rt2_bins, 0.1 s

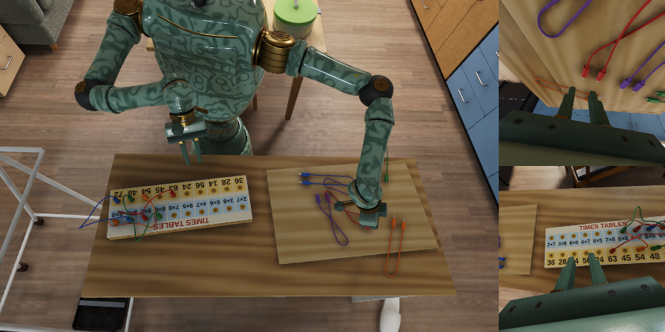R 417 108 1083, 45 32 -83, 59 -81 1, 25. L 364 703 959, -1 50 -87, -100 -3 0, 25. Base. Camera 763 375 1849, -45 -12 -89, -33 94 4

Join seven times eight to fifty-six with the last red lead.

0 128 128 128 128 128 128 198 128 126 121 128 128 128 196 128 128 128
